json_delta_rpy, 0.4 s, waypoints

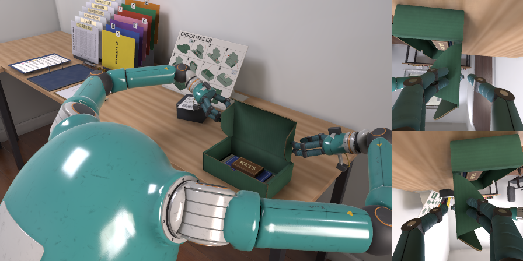R 594 -167 914, -1 91 -42, -100 0 2, 34, tips 0 -26 145, 12 25 147, -12 25 146. L 587 117 916, 4 -90 -43, 100 5 -1, 34, tips 0 27 145, 12 -25 147, -12 -24 146. Base. Camera -267 -552 1487, 62 60 -51, 69 -72 0

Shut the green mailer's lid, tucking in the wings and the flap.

{"right": {"position": {"x": -3.1, "y": 16.7, "z": 0.6}, "rotation": {"roll": 0.0, "pitch": -0.1, "yaw": -4.1}, "thumb": {"thumb_x": 0.0, "thumb_y": -0.7, "thumb_z": 0.4}, "index": {"index_x": 0.0, "index_y": 0.1, "index_z": -0.1}, "middle": {"middle_x": 0.0, "middle_y": 1.4, "middle_z": 0.7}}, "left": {"position": {"x": -1.7, "y": -16.8, "z": -0.2}, "rotation": {"roll": 0.0, "pitch": 0.2, "yaw": 4.4}, "grip": 0.28, "thumb": {"thumb_x": 0.0, "thumb_y": 0.0, "thumb_z": 0.1}, "index": {"index_x": 0.0, "index_y": 0.1, "index_z": 0.1}, "middle": {"middle_x": 0.0, "middle_y": -0.7, "middle_z": 0.3}}, "base": {"forward": 0.1, "left": 0.0, "turn_left": 0.0}}
